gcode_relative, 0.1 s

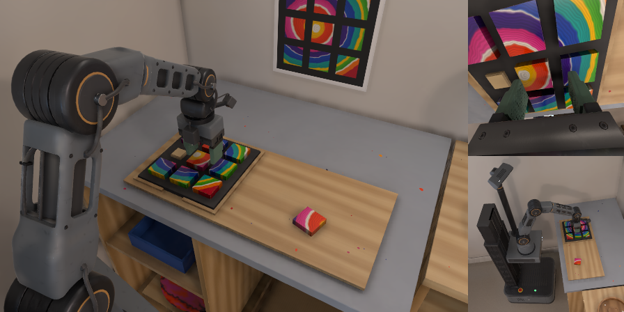R 494 120 69, 0 0 -100, 13 -99 0, 62. Base. Camera 23 -393 636, 57 51 -65, 63 -77 -5

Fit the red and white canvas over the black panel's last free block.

G91 G1 X-0.5 Y-23.9 Z2.1 A0.0 B0.0 C-1.0 S65.7
